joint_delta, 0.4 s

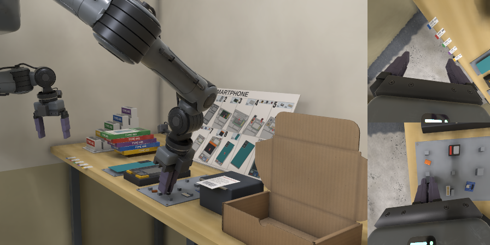R joints 31 56 -60 87 -60 -6 -171, 386 -297 852, -4 37 -93, 99 10 0, 8. L joints -32 1 1 131 -12 -92 -131, 273 244 928, 12 3 -99, 59 -81 5, 94. Torso joints 571. Base. Camera -178 -1126 1180, 60 79 -15, 80 -60 0

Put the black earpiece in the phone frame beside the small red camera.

R565436504491443466576500 L500502498500500500502500 B500500500
